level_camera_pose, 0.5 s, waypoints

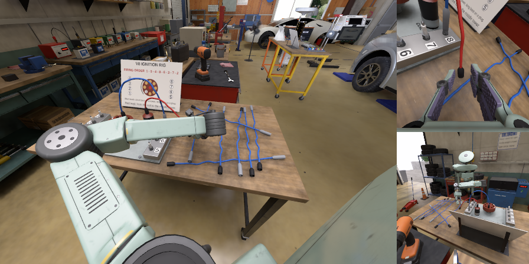R -35 420 492, -34 66 67, 73 -26 63, 33. Base. Head -29 41. Camera 1351, 0 66 75, 100 0 0
R491605373466566567573474563033 B500500500 E500500

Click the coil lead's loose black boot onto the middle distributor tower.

R487613379465566566572474564033
